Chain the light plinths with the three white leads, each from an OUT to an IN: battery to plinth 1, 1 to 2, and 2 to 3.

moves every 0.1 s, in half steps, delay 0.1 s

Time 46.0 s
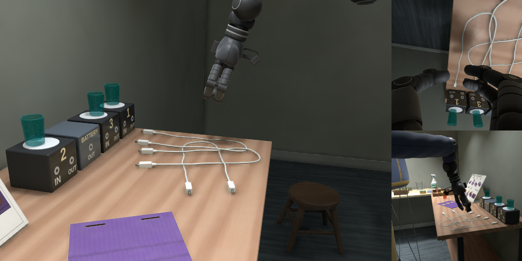C518 R511564507471595504485500401026t500475659i515524660m485524660e628479557

R412530464498500486500e366424461
R412532464497500487500e378456454
R412532464497500487500
R415532464500500487500
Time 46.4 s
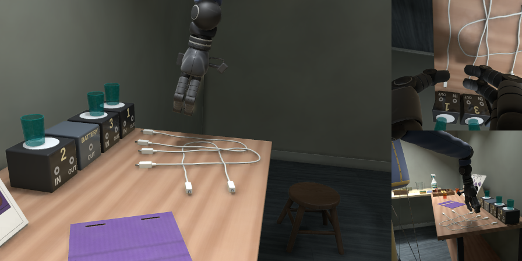C518 R492571499482598503485500401026t500475659i515524660m485524660e598463549

R422528466498500488500e395492437
R433524470499500490500e407480439
R451514479500500494500e436492455
R470510483500500497500
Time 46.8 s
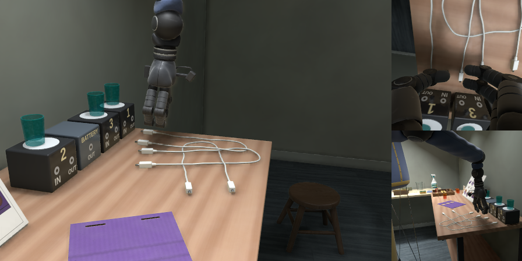C518 R475578493492600501485500401026t500475659i515523660m485524660e576461536

R486502493
hold
hold
hold
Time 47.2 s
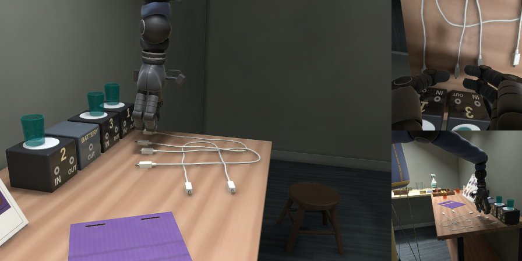C518 R471580491493600501485500401026t500475659i515524660m485524660e571462532

hold
hold
R499496496
hold
hold
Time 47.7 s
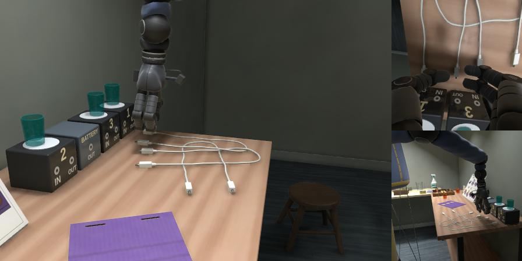C518 R471580490493600501485500401026t500475659i515524660m485524660e571462532

hold
R500500497
R500504497
R500506497
R500508497
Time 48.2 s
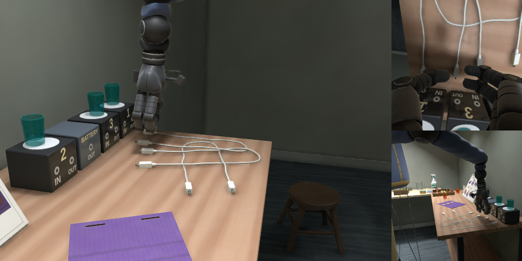C518 R471581490493600501485500401026t500475659i515524660m485524660e571462532

R499508496
R499508496
R500508497
R500508497
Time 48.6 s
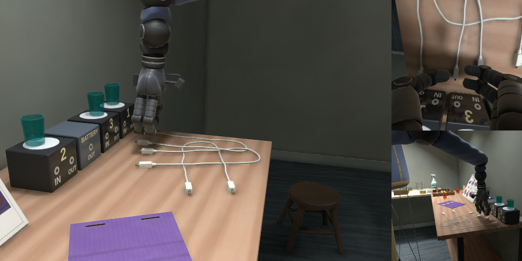C518 R470583490493600501485500401026t500475659i515524660m485524660e570464531

R497508497502502499500
R497508497
R500508497
R502508499
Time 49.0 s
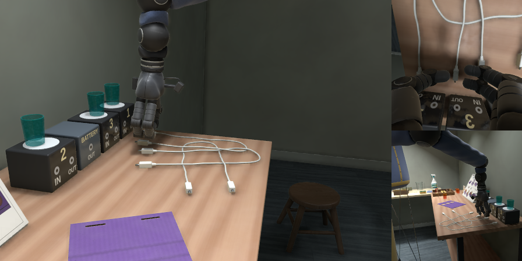C518 R470585490494600501484500401026t500475659i515524660m485524660e569465530

R502508499
R500508497
R500508497
R499508498
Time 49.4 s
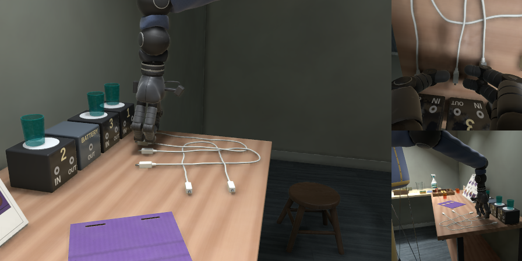C518 R470588490494600501484500401026t500475659i515524660m485524660e569467530

R500508497
R500508497
R500508497
R500508497
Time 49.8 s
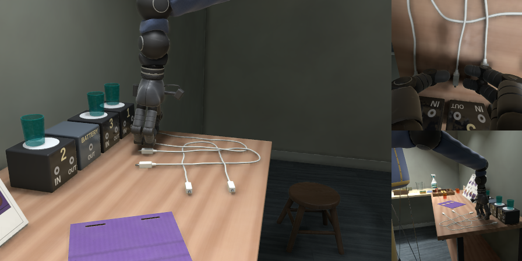C518 R470590490493600502484500401026t500475659i515524660m485524660e569468530

R502508496
R500510497
R500498497
R502496499i500501501
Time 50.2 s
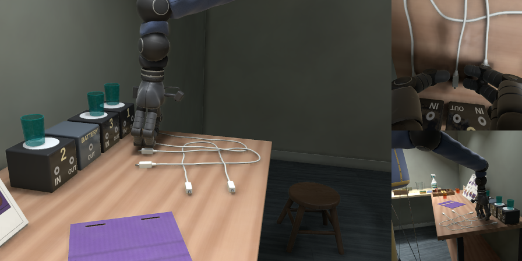C518 R470591490493600501484500401026t500475659i515523659m485524660e569469530

hold
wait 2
Ri500500501
Rt500505500i500495500m500495500
R497498497
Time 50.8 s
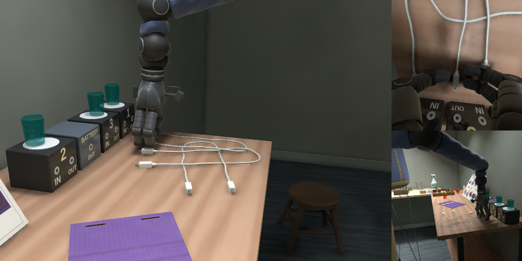C518 R470591490493600501484500401026t500475659i515524660m485524660e569469530

R497500497500498500500i500495500
Rt500503500i500495500m500495500
Rt500503500i500496500m500495500
Ri500496500m500495500
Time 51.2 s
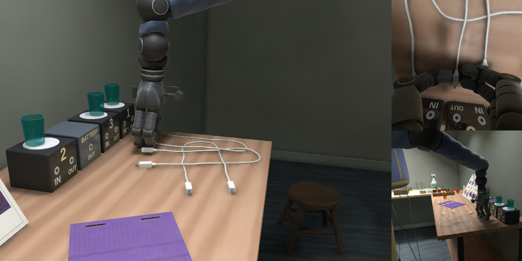C518 R470591490493600501485500401016t500480659i515518660m485518660e569469530

Rt500504499i500496500m500495500
Rt500504500i500496501m500495500
Rt500504500i500496501m500495500
Rt500498500i500495500m500501500
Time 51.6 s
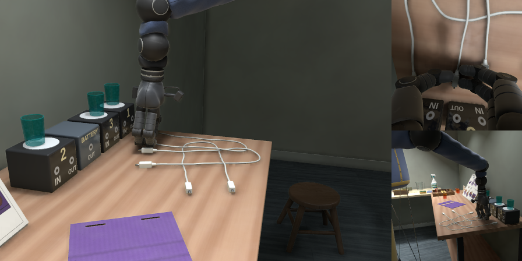C518 R470591490493600501485500401007t500484659i515513660m485513660e569469530

Ri500495500
Rt500504498i500498498m500496498
hold
hold
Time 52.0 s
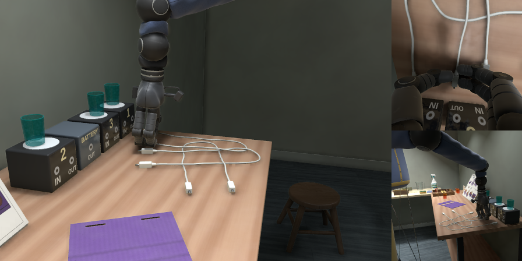C518 R470591490493600501485500401006t500483659i515509660m485513660e569469530

Ri500499499
hold
hold
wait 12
R499496498
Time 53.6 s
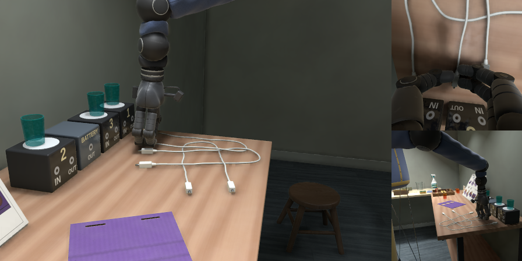C518 R470591490493600501485500401005t500485659i515510660m485513660e569469530

hold
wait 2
Rm500496498
Rt500500499i500502500m500500499
Rt500498499i500505500m500503499
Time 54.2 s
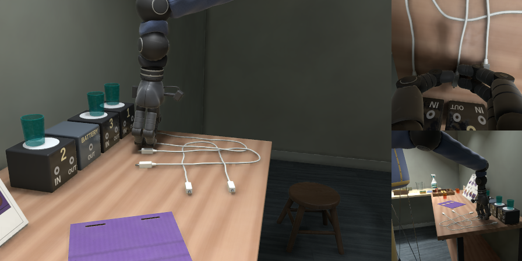C518 R470591490493600501485500401005t500485659i515510660m485513661e569469530

Rt500497500i500507500m500504500
Rt500496500m500505500
Rt500498500m500503500
Rt500499500i500501500m500501500
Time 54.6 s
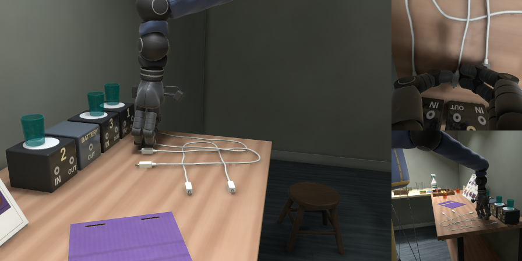C518 R470591490493600501485500401013t500482658i515517660m485517660e569469530

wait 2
R497498497
R496500498
R497502497
R499502498
R500504497
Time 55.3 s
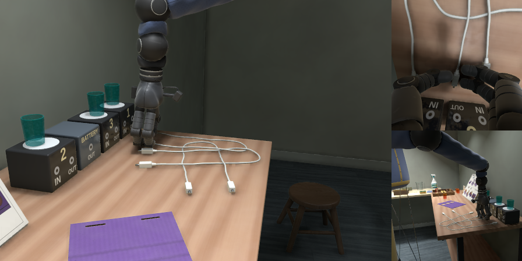C518 R469591490493600501485500401014t500481658i515517660m485517660e569469529

R500504497
R500504497
R500504497
R502506499
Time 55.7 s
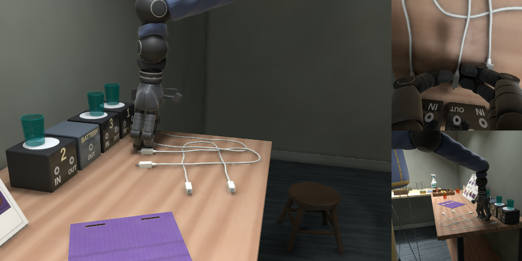C518 R469593490493600501485500401014t500481658i515517660m485517660e568470529

R502496499
Ri500501502
hold
hold
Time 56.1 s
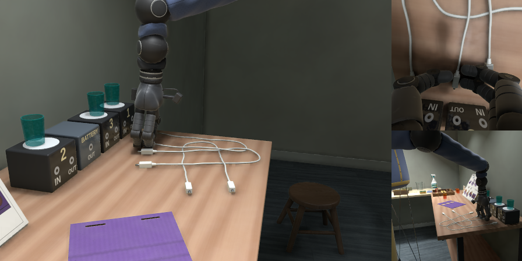C518 R469592490494600501485500401014t500481658i515517660m485517660e568470529

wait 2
R499500498t500505500i500495500m500495500
R500500500501500502500
Rm500495500
Rt500499500i500495500m500500499
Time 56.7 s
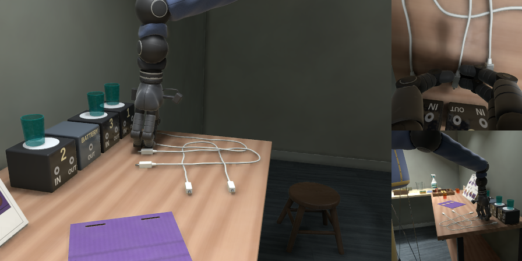C518 R469592490493600501485500401008t500484659i515514660m485515661e569470529

Ri500495500m500501499
hold
Ri500495500
Ri500500501
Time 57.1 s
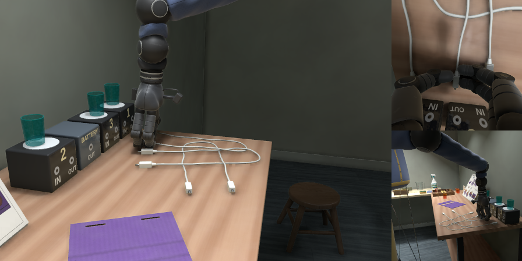C518 R469592490493600501485500401009t500482659i515511660m485516660e569470529

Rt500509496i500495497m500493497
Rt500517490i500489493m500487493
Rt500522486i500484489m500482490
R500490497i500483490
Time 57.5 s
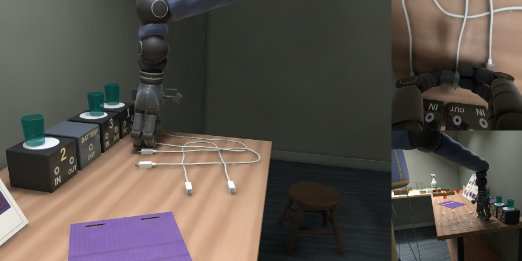C518 R469593490493600501485500401005t500485658i515510659m485515659e569470529

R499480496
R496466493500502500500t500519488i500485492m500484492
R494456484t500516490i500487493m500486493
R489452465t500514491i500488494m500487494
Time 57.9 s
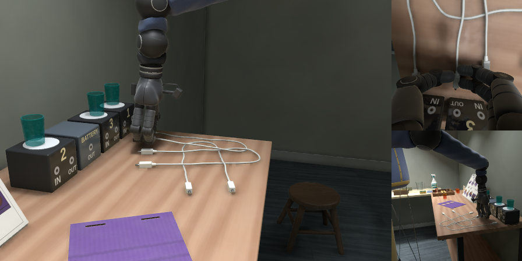C518 R469588490493600501484500401003t500486658i515509659m485514659e569468530

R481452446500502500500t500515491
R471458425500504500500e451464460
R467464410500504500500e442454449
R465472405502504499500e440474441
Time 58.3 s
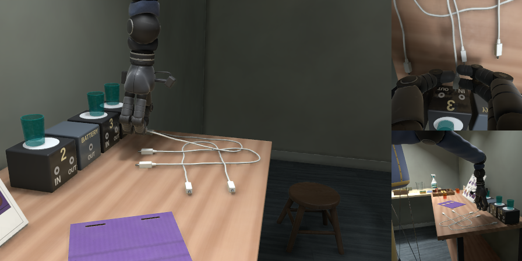C518 R464579477493600501482500402004t500486658i515509659m485515660e563462525

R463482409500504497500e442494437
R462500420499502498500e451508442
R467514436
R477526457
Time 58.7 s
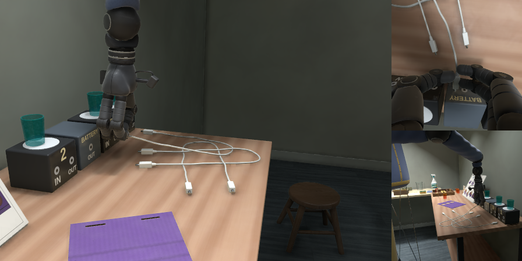C518 R456577459494600501480500402003t500486658i515509659m485515660e551458512

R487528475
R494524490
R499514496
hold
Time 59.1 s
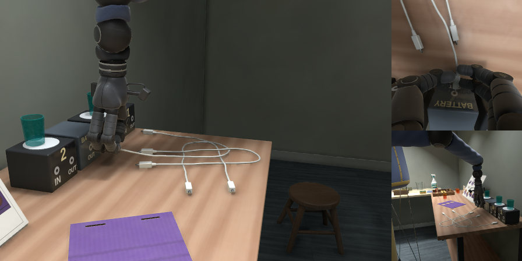C518 R453583454494600501480500402003t500486658i515509660m485515660e546463506

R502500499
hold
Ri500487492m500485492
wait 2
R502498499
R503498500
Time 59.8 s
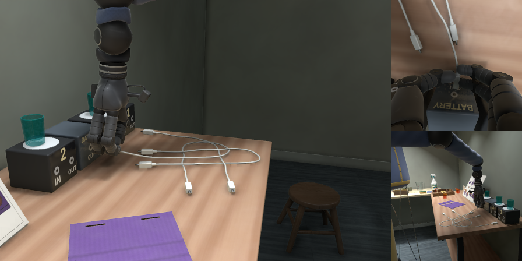C518 R453583454494600501480500402003t500487658i515509660m485515661e546464506

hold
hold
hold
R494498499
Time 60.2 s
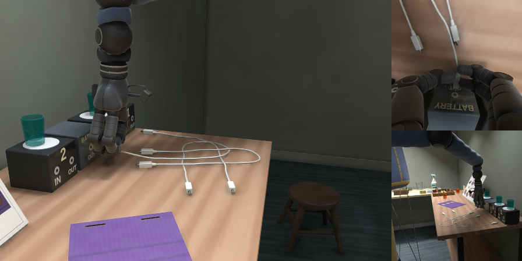C518 R453583454494600501480500402003t500487658i515509660m485515661e547464507

R489498499
R484500500500500497500
R483500501
R484500503500500500500
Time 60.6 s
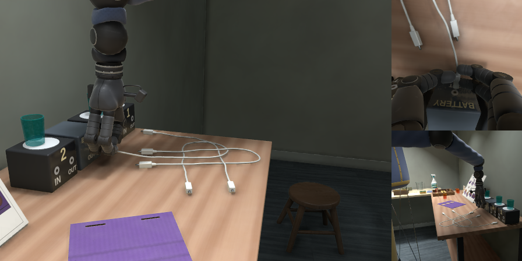C518 R451583455495600501480500402003t500487658i515509660m485515661e545464505

R488498502
R488496502
R486496502t500516490i500486491m500483491
R486496502t500518488i500484490m500482490
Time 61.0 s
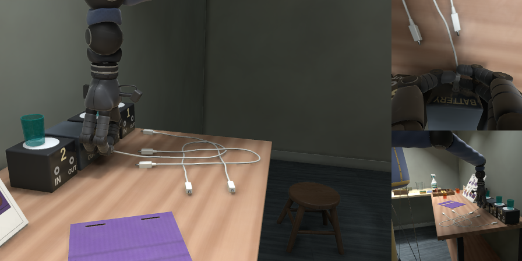C518 R449584456495600501480500402003t500487658i515509660m485515661e544464503

R481496503t500520486i500482488m500480488
R477496504
R475494505
R473496505
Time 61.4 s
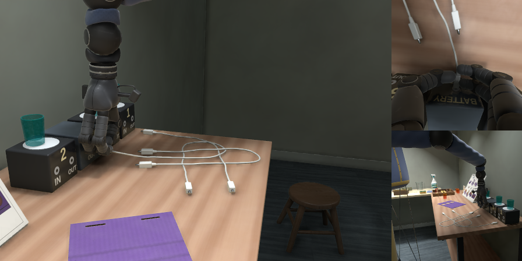C518 R448584456495600501480500402003t500487658i515509660m485515661e543465502

R474496503
hold
hold
R486496502
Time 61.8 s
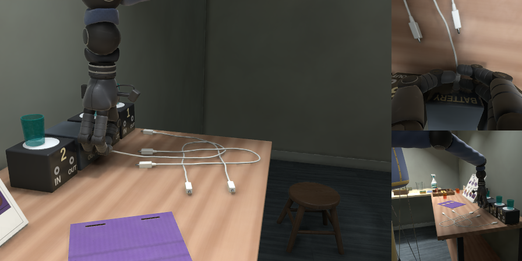C518 R448584456496600501480500402003t500487658i515509660m485515661e542465501

R497498500
R506498498
R509498495
R509498495
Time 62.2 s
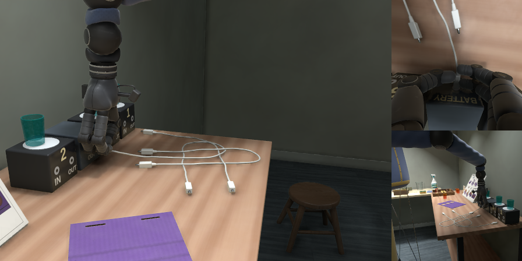C518 R448584456495600501480500402003t500487658i515509660m485515661e543464503

hold
hold
R503496497
hold
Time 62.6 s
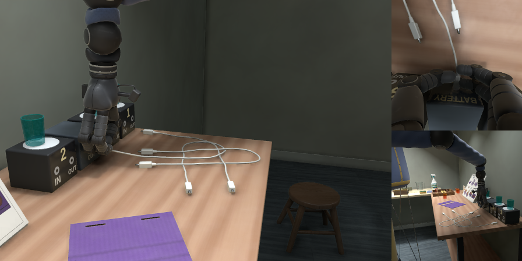C518 R448584456495600501480500402002t500487658i515508660m485515661e544464503

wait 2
Rt500519487i500484490m500481489
R509498498t500511492i500493494m500488493
R510500497t500499498i500504498m500498497
Rt500493501i500510500m500503499
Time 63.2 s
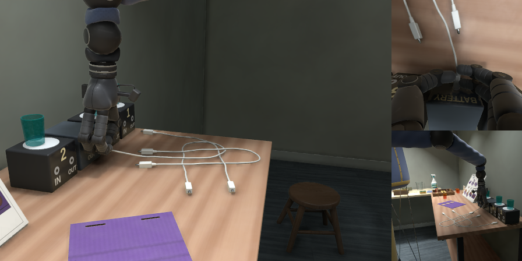C518 R448583456495600501480500402002t500487658i515508660m485515661e544464503

R510498497t500493501i500510500m500504499
Rt500493502
Rt500497501i500503501
Rt500499500
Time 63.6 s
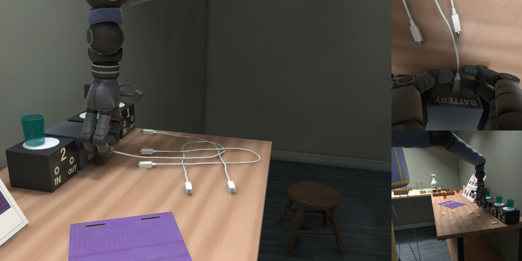C518 R449583456495600501480500402016t500480658i515518660m485519660e544464504

Rt500501500
Rm500499500
R502494499
R503490497
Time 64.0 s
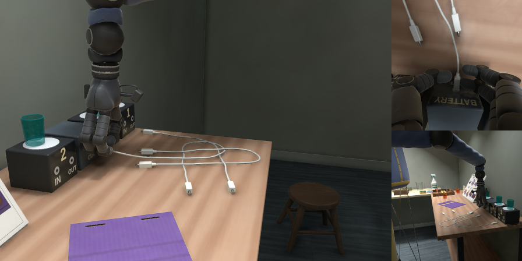C518 R449584456495600501480500402017t500480659i515519661m485519660e544464504

R504482499
R508472501
R515462511t500495500i500505499m500505500e507470515
R523458528e515444524
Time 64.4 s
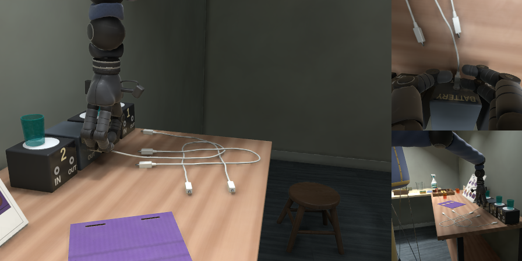C518 R450580456495600501480500402016t500480659i515519661m485518660e545462505

R529462547i500504500
R537476566500500500500
R540490582
R537498591
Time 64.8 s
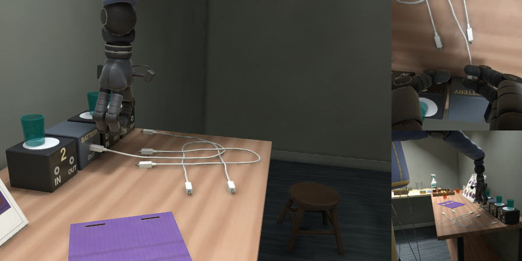C518 R456573466494600501480500402025t500475659i515523660m485523660e551453513

R535506591500500500500
R531512594
R529514593501502502500e543496542
R526516593e538494536
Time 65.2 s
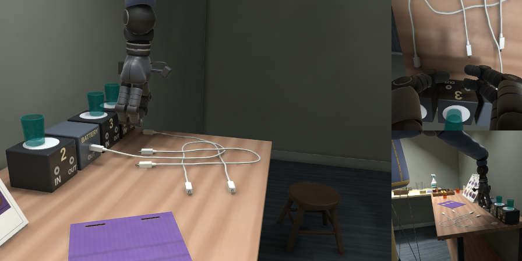C518 R463575486494600501480500402026t500475659i515523660m485523660e563453526

R525514589
R524514579
R520510564
R512504542
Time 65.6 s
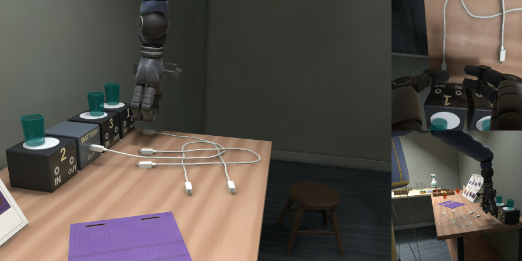C518 R469579506493600501479500402026t500475659i515523660m485523660e572453533

R506502523
R502500509
hold
R500496497
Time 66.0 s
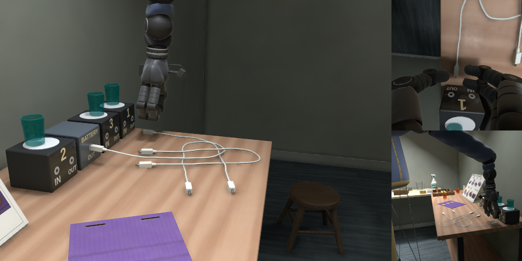C518 R471580513493600501479500402026t500475659i515523660m485523660e575453535

hold
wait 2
R496496495
hold
hold
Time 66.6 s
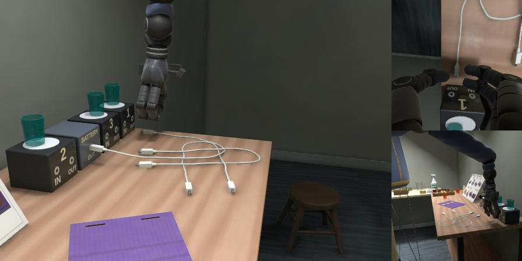C518 R470580513493600502479500402026t500475659i515523660m485523660e574453535

R500498497
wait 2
R500504497500498500500
R500514497t500503500i500498500m500498500
R497528497500498500500t500504499i500498499m500498499
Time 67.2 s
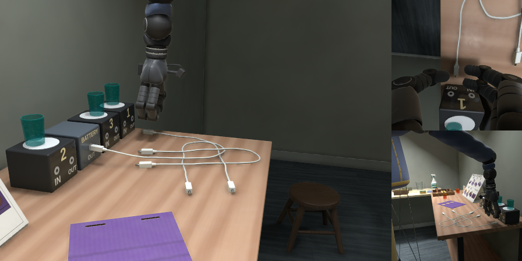C518 R470580513493600501480500402026t500475659i515523660m485523660e574454535

R496540498500496500500t500502500i500499500m500499500
R499544498t500503499i500497499m500497499
R500538500t500499500i500499500m500500501
R500524497t500503500i500495500m500496500e495516494
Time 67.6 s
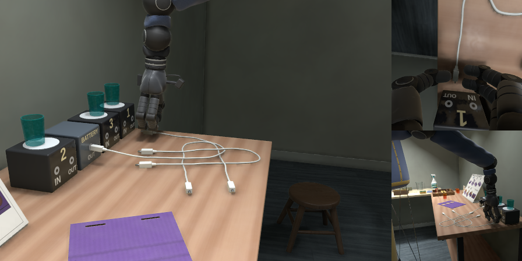C518 R469589513494600501482500402021t500478658i515522660m485522660e573459534

R502512496t500503501m500496501
R500502497i500495500m500495500
Rt500504500i500495500m500495500
Rt500504500i500495500m500495500
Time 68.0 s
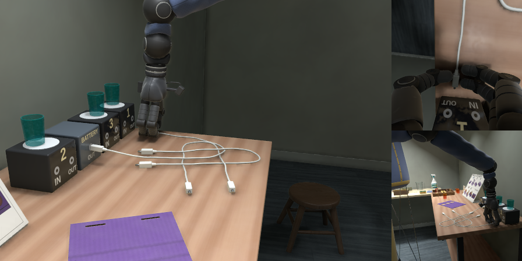C518 R469592513493600501482500402014t500481659i515517660m485518660e572461533

Ri500495500m500495500
R500498497t500498500i500495500m500500499
Ri500495500m500501500
Rt500502499i500498499m500497499
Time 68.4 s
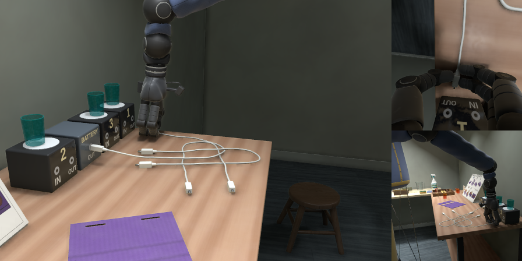C518 R469592513493600501482500402008t500483659i515513660m485514661e572461533

Rt500512494i500493496m500490496
Rt500519489i500488492m500484492
Rt500522486i500484490m500482490
hold
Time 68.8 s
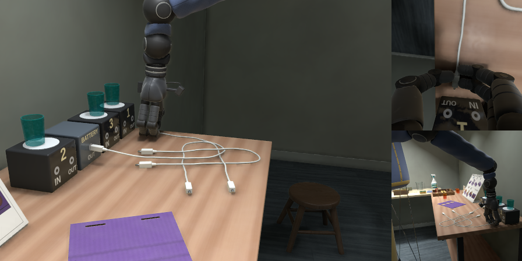C518 R469593513493600501482500402005t500484658i515510660m485513660e572461533

R500492497m500482490
R500484497
R500468494t500521486i500484490m500481489
R499454490
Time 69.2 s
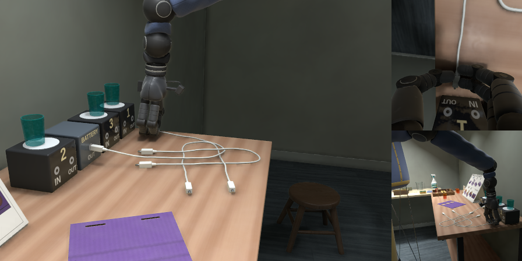C518 R469591513493600501482500402004t500485658i515510659m485513660e572460533

R496442480
R493440467500502497500
R489456459
R483480457500502497500
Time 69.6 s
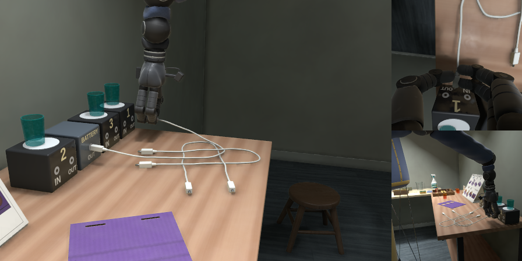C518 R469580509493600501481500402004t500485658i515510659m485513660e572454533

R482502466e469506476
R485520479e475516479
R492524491e484520487
R496518495
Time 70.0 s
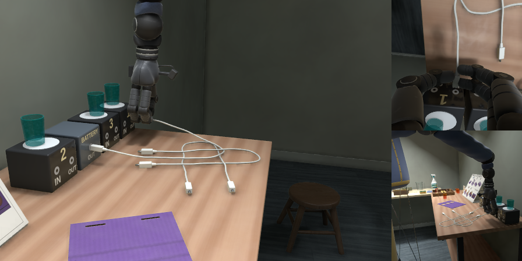C518 R465580502495600501480500402004t500485658i515510659m485513660e567454529

R499506498
hold
hold
R496500498
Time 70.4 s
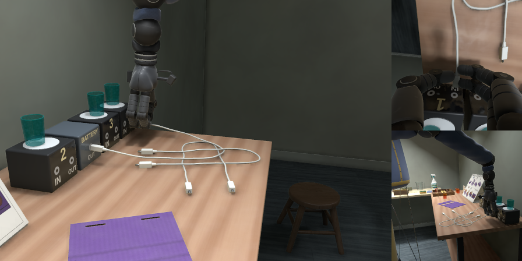C518 R465583502495600501480500402004t500485658i515510659m485513660e566456529

R490500501
R484500500
R482500500
R484500500
